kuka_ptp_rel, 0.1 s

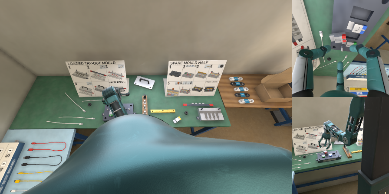R joints -16 10 101 -12 -79 -127, 479 140 119, 1 34 -94, -85 49 17, 58, tips 0 -37 152, 33 19 153, -32 18 153. Torso joints 834. Base. Camera 92 -15 860, 45 -11 -89, -24 -97 0

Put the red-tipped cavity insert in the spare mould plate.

PTP_REL {A1 1.50, A2 -0.01, A3 -1.02, A4 3.88, A5 1.55, A6 -2.80}
GRIP(58.2)
